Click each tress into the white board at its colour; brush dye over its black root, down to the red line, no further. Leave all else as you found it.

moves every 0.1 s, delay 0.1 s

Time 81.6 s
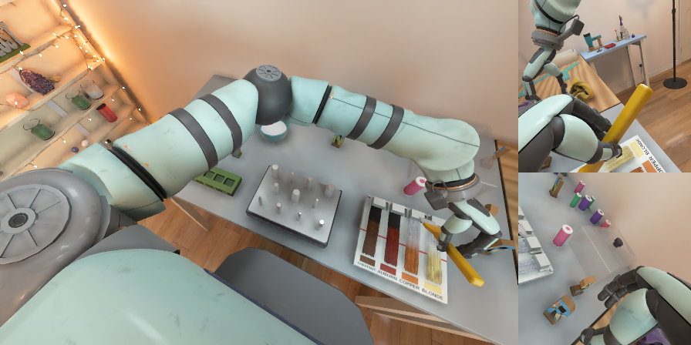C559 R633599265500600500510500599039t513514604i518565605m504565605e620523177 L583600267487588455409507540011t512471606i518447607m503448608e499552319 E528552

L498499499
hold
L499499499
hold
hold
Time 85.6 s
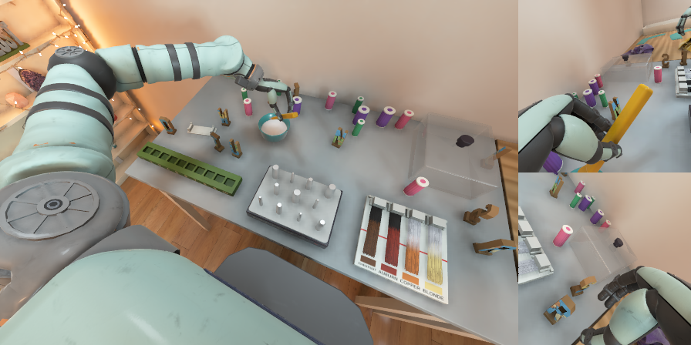C559 R634599265500600500510500599039t513514604i518565605m504565605e621523177 L513598357524586455407507464011t512471606i518447607m503447608e420547331 E528552

L498525502
L498526501
L499520501
L499511499
L501503495
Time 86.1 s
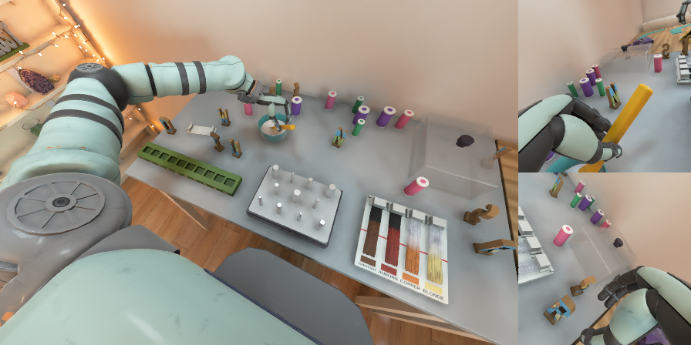C559 R634599265500600500510500599039t513514604i518565605m504565605e621523177 L512610358524586455407507464011t512471606i518447607m503447608e422554331 E528552

L502499492
L502498491
L502494493
L501488496
L499482498
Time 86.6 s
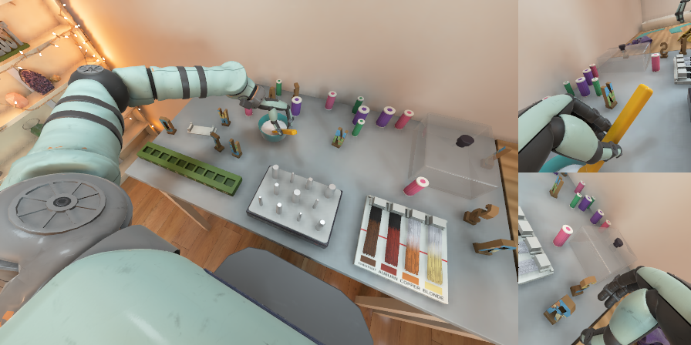C559 R634599265500600500510500599039t513514604i518565605m504565605e621523177 L513611355524586455407507463011t512471606i518447607m503447608e421554331 E528552

L499477499
L499478499
L499483500
L499489501
hold
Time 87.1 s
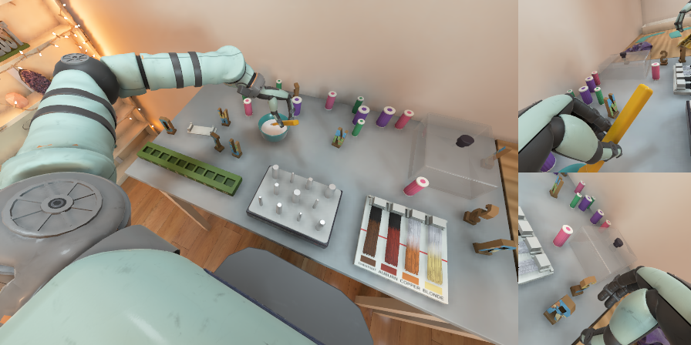C559 R634599265500600500510500599039t513514604i518565605m504565605e621523177 L513601354524586455407507463011t512471606i518447607m503447608e419549331 E528552

L499498499
hold
hold
hold
hold
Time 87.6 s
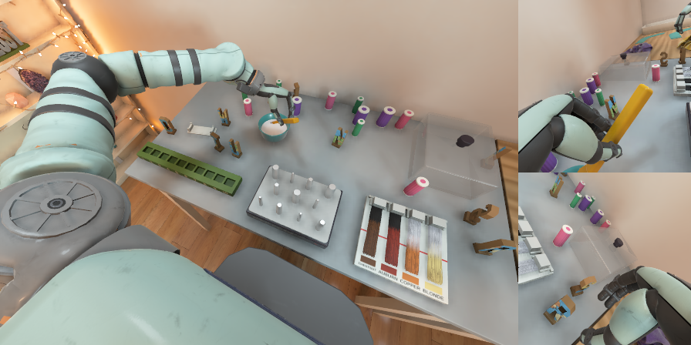C559 R634599265500600500510500599039t513514604i518565605m504565605e621523177 L513600354524586455407507464011t512471606i518447607m503447608e419548331 E528552

L500498499
hold
hold
hold
L499490499
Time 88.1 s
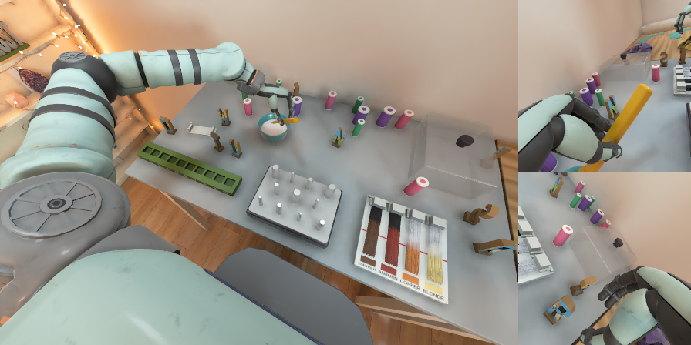C559 R634599265500600500510500599039t513514604i518565605m504565605e621523177 L513600354524586455407507464011t512471606i518447607m503447608e419548331 E528552

L500480499
L503469495500501500500
L507463489500503500500
L516470477500506500500
L525482465500509500500
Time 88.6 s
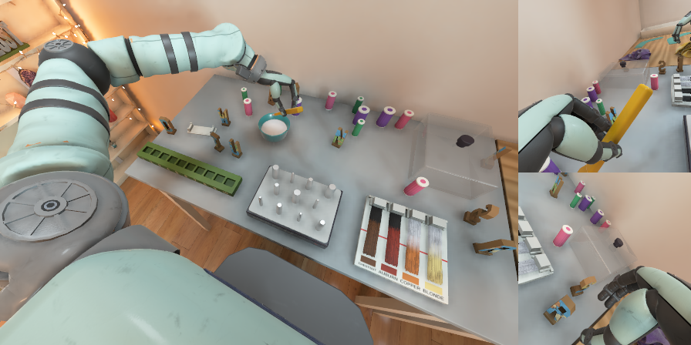C559 R634599265500600500510500599039t513514604i518565605m504565605e621523177 L515588352523586455406507465011t512471606i518447607m503447608e419543331 E528552

L530492460501511500500
L531497459501511500500
L530498458500511499500e527499508
L530499458500511499500
L530499457501511500500
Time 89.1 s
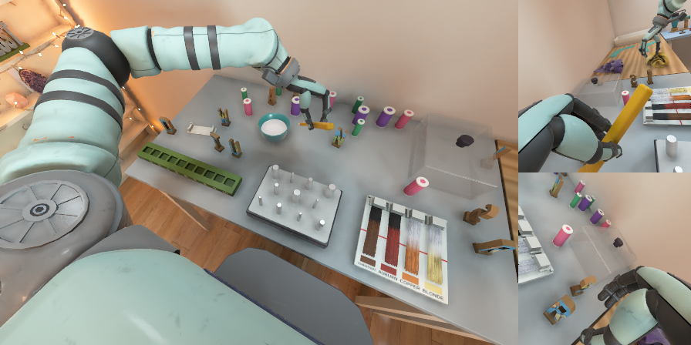C559 R634600265500600500510500599039t513514604i518565605m504565605e621524177 L531584332514587452402507484011t512471606i518447607m503447608e430541335 E528552

L530500457501511500500
L530499458501511500500
L530498459500511499500
L530498458500511499500e543501500
L530499458501511500500
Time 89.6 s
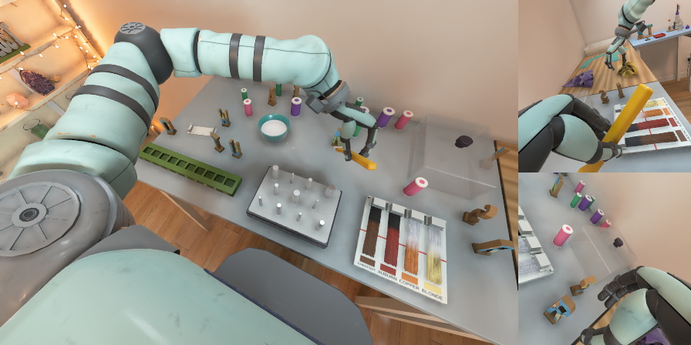C558 R634600265500600500510500599039t513514604i518565605m504565605e621524177 L547585309503587451400507505011t512471606i518447607m503447608e450542338 E528552

L530499458501511500500
L530499458501511499500
L529500458501511499500
L528502459501511499500
L526512463500510499500e541511482
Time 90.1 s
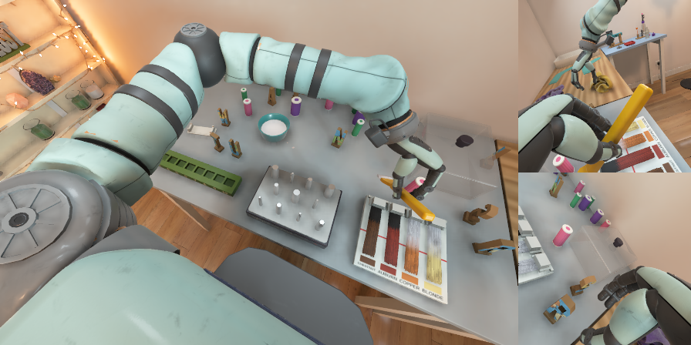C559 R634600265500600500510500599039t513514604i518565605m504565605e620523177 L563585288493588453403506525011t512471606i518447607m503447608e475543334 E528552

L522523469500508499500e534518482
L512532482
L503536494500501499500
L499530500
L498520500
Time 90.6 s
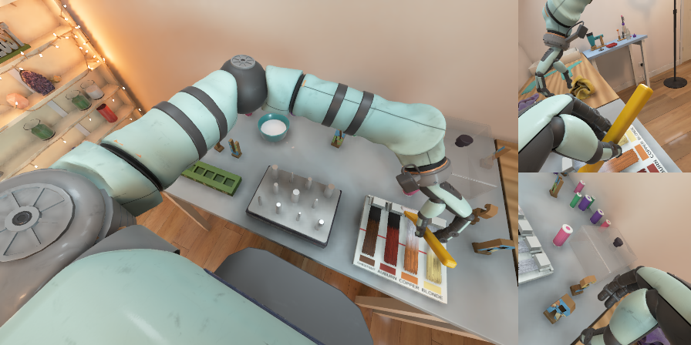C558 R633600265500600500510500599039t513514604i518565605m504565605e620523177 L574599273487588455408506539011t512471606i518447607m503447608e489553326 E528552

L498509500
hold
hold
hold
hold
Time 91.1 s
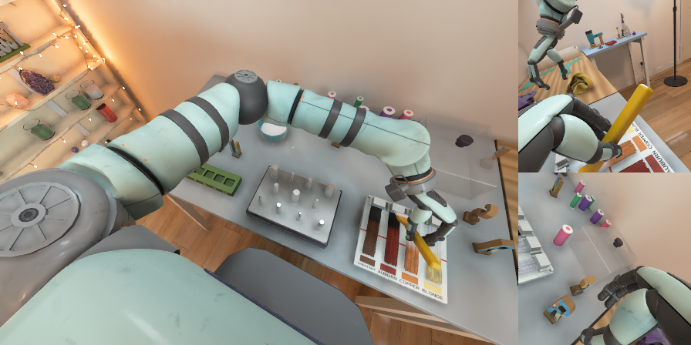C559 R633600265500600500510500599039t513514604i518565605m504565605e620523177 L574605273487588455408507538011t512471606i518447607m503447608e490557325 E528552

hold
hold
L498498500
hold
hold
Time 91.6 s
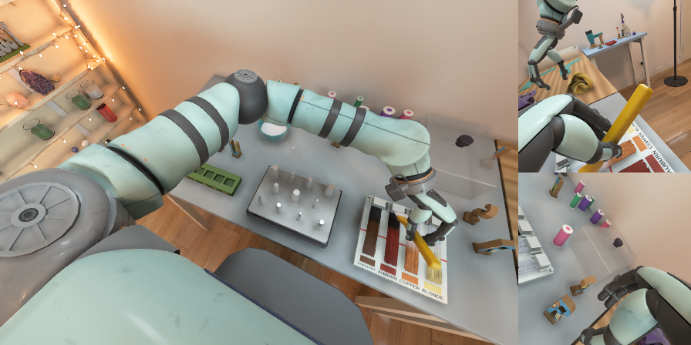C559 R633600265500600500510500599039t513514604i518565605m504565605e620523177 L574605273488588455408507538011t512471606i518447607m503447608e490557325 E528552

hold
L499504500501500500500
L500509500
L500514500
L500516501
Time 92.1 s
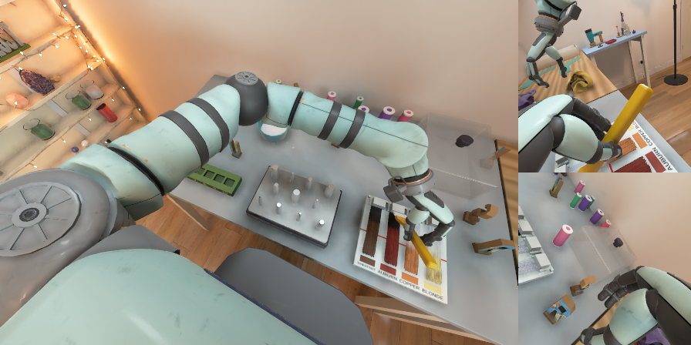C559 R633600265500600500510500599039t513514604i518565605m504565605e620523177 L574607273487589455408506538011t512471606i518447607m503447608e490558325 E528552

L499511500
L497503498
L495499494
L494498490
L493499487e502495500
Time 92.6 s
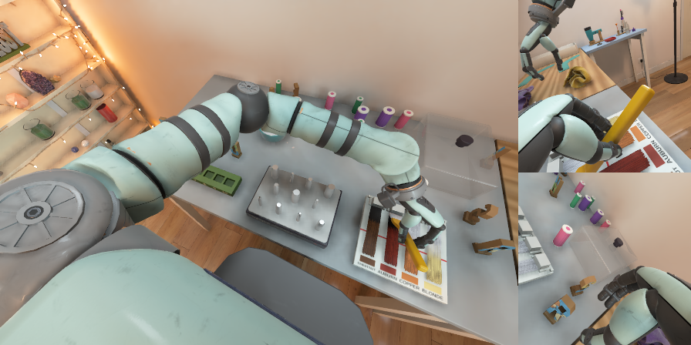C559 R633600265500600500510500599039t513514604i518565605m504565605e620523177 L574612273487589455408506538011t512471606i518447607m503447608e490562324 E528552

L493499484
L492498483
L491498483
L492498485
L493498487
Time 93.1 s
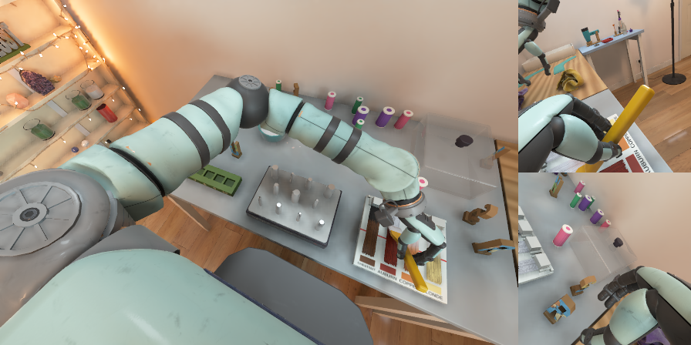C558 R633600265500600500510500599039t513514604i518565605m504565605e620524177 L570612264488589455408506538011t512471606i518447607m503447608e490559325 E528552

L494499491
L496499494
hold
L498498498
hold
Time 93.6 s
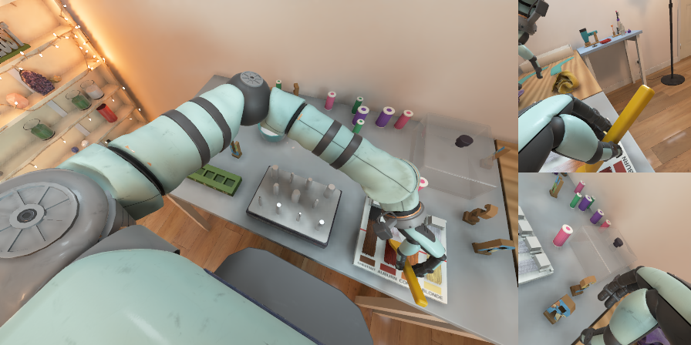C558 R633600265500600500510500599039t513514604i518565605m504565605e620524177 L568612260488589455408506538011t512471606i518447607m503447608e491557325 E528552

hold
L501498504
L503497508
L504492512
L503488516
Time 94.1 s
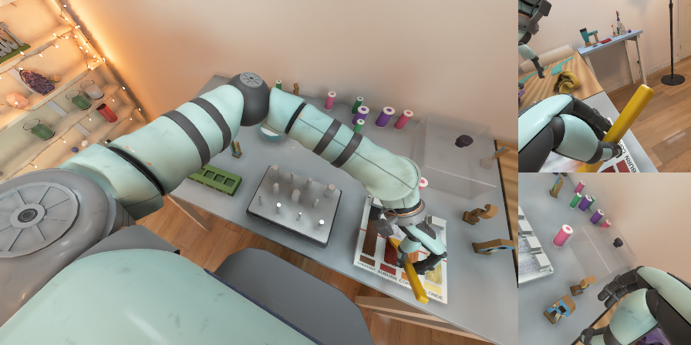C558 R633600265500600500510500599039t513514604i518565605m504565605e620524177 L569612261487589455408506538011t512471606i518447607m503447608e491558325 E528552

L495487521500501500500
L485489525500502500500
L481494528500502499500
L482499527500502500500
L489499516
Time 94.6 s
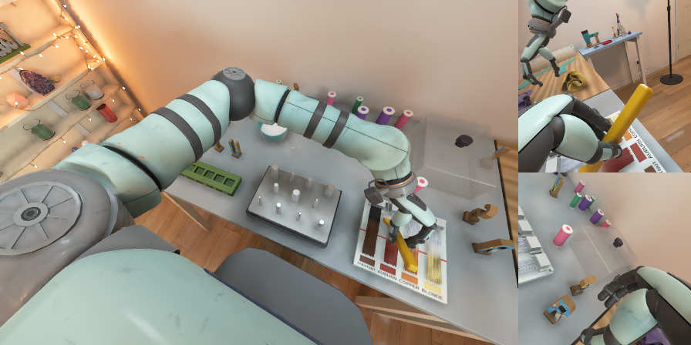C558 R633600265500600500510500599039t513514604i518565605m504565605e620524177 L565607274487589456409507540011t512471606i518447607m503447608e483558329 E528552

L496499505
hold
hold
hold
hold
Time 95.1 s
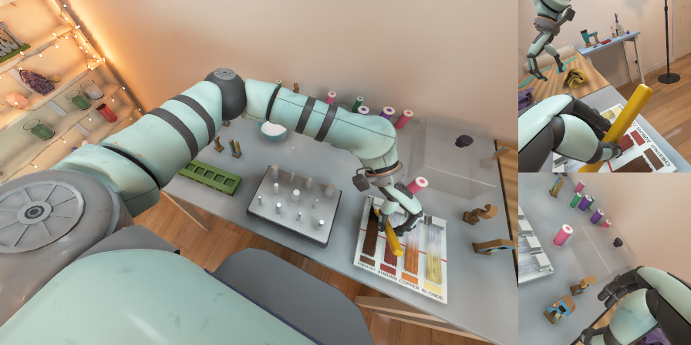C558 R634600265500600500510500599039t513514604i518565605m504565605e620524177 L563607278486589456409506541011t512471606i518447607m503447608e480559330 E528552

L499507501e502503499
L499514501
L499511499
L498504497
L496500494
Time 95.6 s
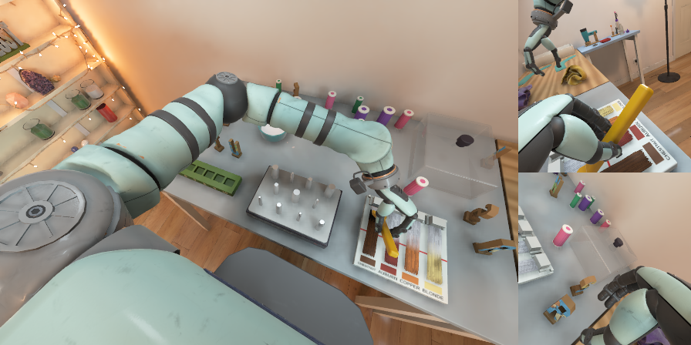C559 R633599265500600500510500599039t513514604i518565605m504565605e620523177 L563611278486588456409506541011t512471606i518447607m503447608e480561330 E528552

L494498491
L492498487
L491499485
L491499483
L492498483
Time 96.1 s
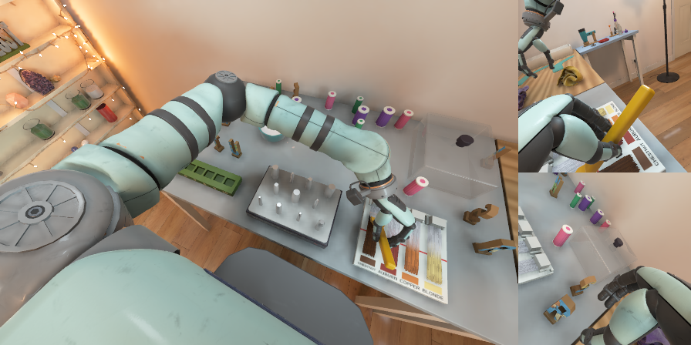C559 R633599265500600500510500599039t513514604i518565605m504565605e620523177 L560612273486589456409506541011t512471606i518447607m503447608e480560330 E528552

L492498485
L492498487
L494498491
L496499494
L498499496
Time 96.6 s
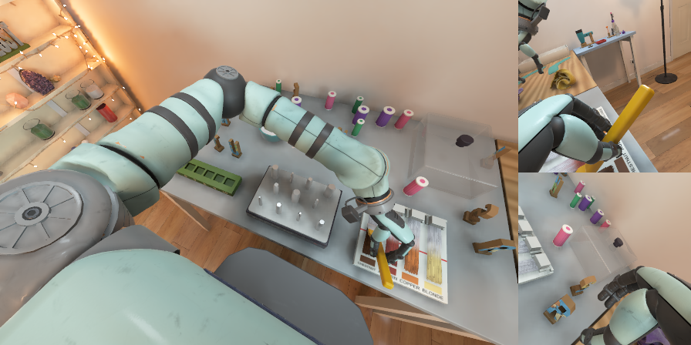C559 R633599265500600500510500599039t513514604i518565605m504565605e620523177 L557612266486589456409506541011t512471606i518447607m503447608e480558330 E528552

hold
L498498499
L498498500
L500498504
L503497508
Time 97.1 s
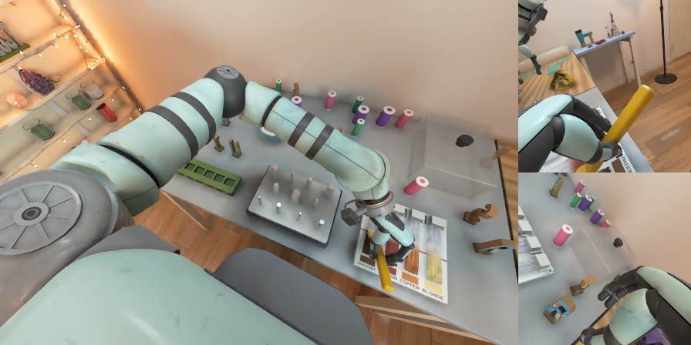C559 R633599265500600500510500599039t513514604i518565605m504565605e620523177 L557612265486589456409506541011t512471606i518447607m503447608e480557330 E528552

L505493512
L506487514
L506481515
L506478516
L505478513
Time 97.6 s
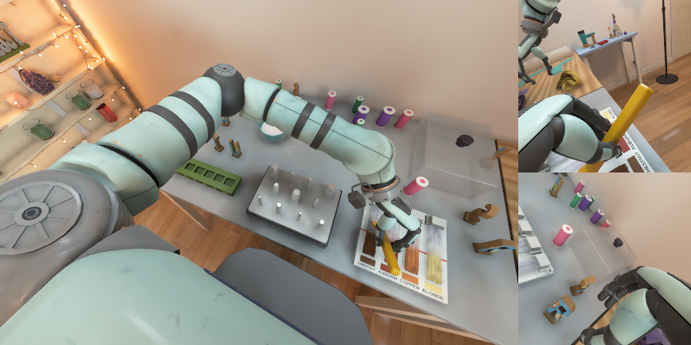C559 R633599265500600500510500599039t513514604i518565605m504565605e620523177 L560607272486589456409506541011t512471606i518447607m503447608e480556331 E528552

L503480509e501489501
L501488504e501492500
L500495501
hold
hold
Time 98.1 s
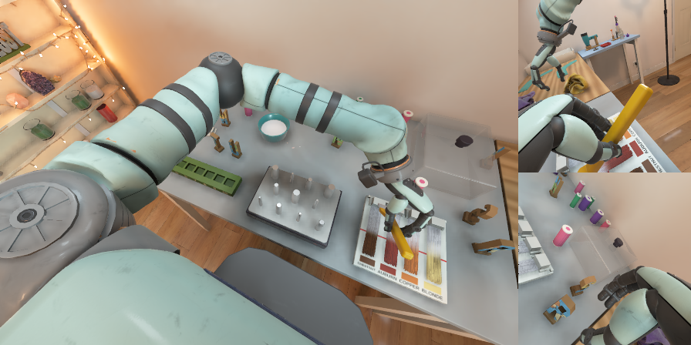C558 R634600265500600500510500599039t513514604i518565605m504565605e620524177 L562600276486589456409506541011t512471606i518447607m503447608e480552331 E528552

hold
L498490499
L497480500
L492470505501497500500
L484466511503494501500
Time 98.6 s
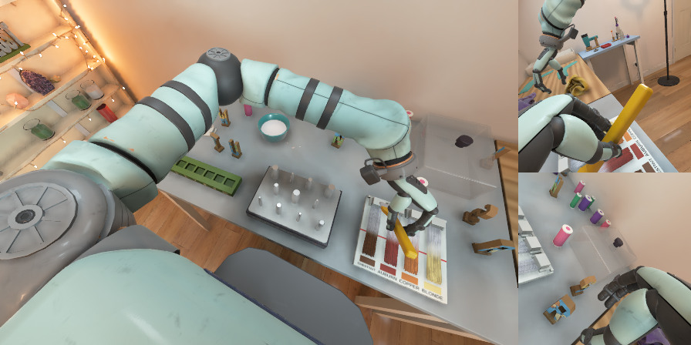C559 R633600265500600500510500599039t513514604i518565605m504565605e620524177 L562596276486589456409506541011t512471606i518447607m503447608e479550332 E528552

L471476521505490502500
L461490529506487503500
L458499533506485503500e452474507
L457503534506484503500
L457503533506484504500
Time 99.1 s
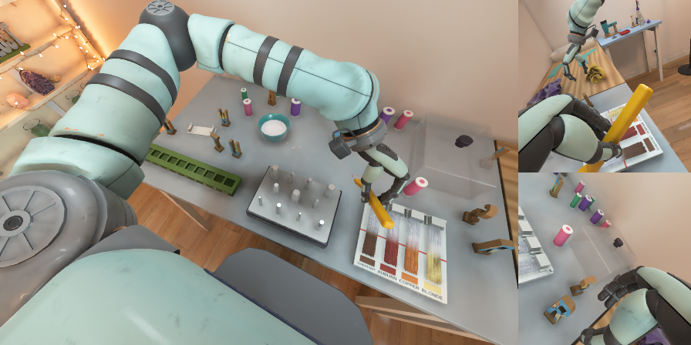C558 R633600265500600500510500599039t513514604i518565605m504565605e620524177 L549587287491592461403501525011t512471606i518447607m503447608e460534337 E528552

L458503532507484504500
L458504533507484504500
L458504533507485504500
L457504533507485504500
L457504533507484504500
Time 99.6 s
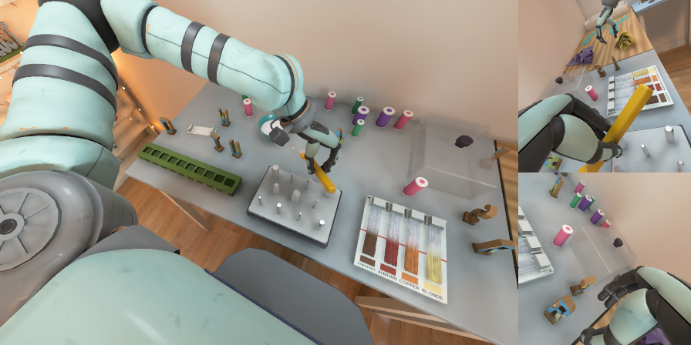C558 R634600265500600500510500599039t513514604i518565605m504565605e621524177 L524590308496596471401494491011t512471606i518447607m503447608e433526334 E528552

L457504534507484504500
L458504534507484504500
L458505533507484504500
L458504533507484504500
L457504534507484504500
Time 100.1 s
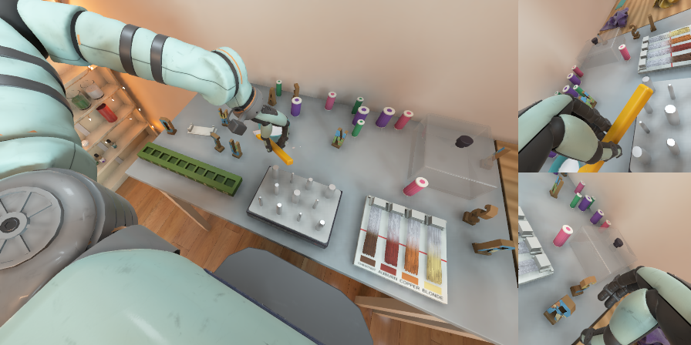C559 R634600265500600500510500599039t513514604i518565605m504565605e621524177 L502592326498598483408491461011t512471606i518447607m503447608e411524324 E528552

L458505534507484504500
L458504533507484504500
L458504533507484504500
L458504533507484504500
L458504533507484504500
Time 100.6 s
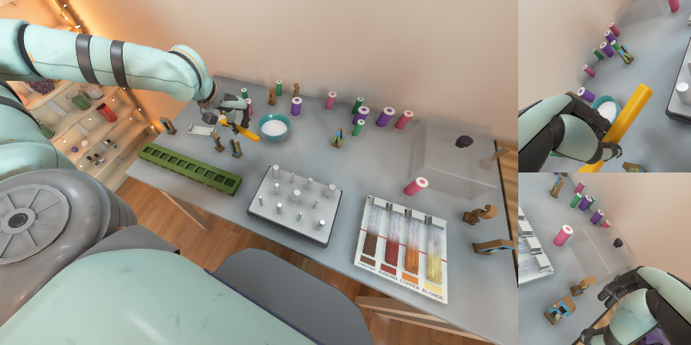C558 R634600265500600500510500599039t513514604i518565605m504565605e621524177 L480595345495600494425492435011t512471606i518447607m503447608e397524312 E528552

L459504533507484504500
L459504534507484504500
L459504534507484504500
L458504533507484504500
L459505533508484504500
